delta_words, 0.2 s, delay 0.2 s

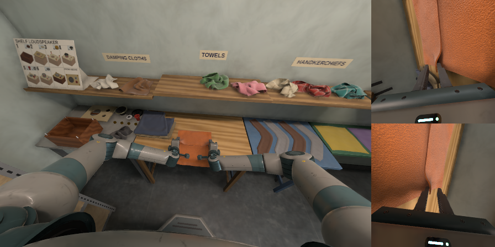R 183 784 511, 8 53 84, 5 -85 53, 28. L -56 783 535, 8 53 84, -5 85 -53, 28. Base. Camera 1606, 0 74 67, 100 0 0

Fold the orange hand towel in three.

R left 4 up 10 near 44 tipaway 5 tipright 1 open 5 L left 4 up 9 near 45 tipaway 4 tipright 1 open 6 B500500500
